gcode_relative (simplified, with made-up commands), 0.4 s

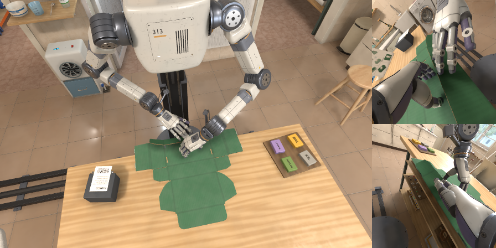R 181 -23 819, 2 22 -97, 77 62 16, 28, tips 55 104 74, 26 143 97, -6 151 102, -17 142 101, -40 121 88. L 317 26 816, 1 0 -100, 0 100 0, 64, tips 13 -6 124, 21 -85 125, 4 -86 124, -12 -86 122, -27 -89 109. Base. Camera 804 -65 1762, -56 8 -82, 19 98 -4

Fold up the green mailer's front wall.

T1 G91 G1 X-32.6 Y-0.3 Z16.2 A8.8 B4.3 C3.2 S25.0
T1 M100 (middle) 4.4 0.9 1.3
T1 M100 (ring) -1.4 5.3 -4.8
T2 G91 G1 X0.0 Y0.0 Z0.0 A0.0 B0.0 C0.0 S61.6
